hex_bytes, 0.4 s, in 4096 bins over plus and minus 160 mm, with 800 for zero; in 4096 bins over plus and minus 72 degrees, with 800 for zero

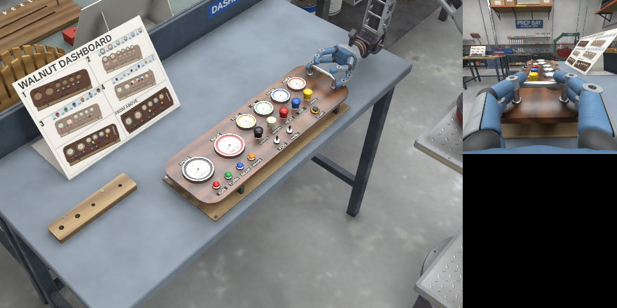R 284 1083 1320, -70 -7 -71, -71 -1 70, 42, tips 18 -29 147, 18 29 146, -18 56 147, -18 -55 147. Base. Camera 1184, 0 74 67, 100 0 0

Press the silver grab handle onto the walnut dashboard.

7657FF7FF800800800AB5800800800800800800800800800800800800800800800
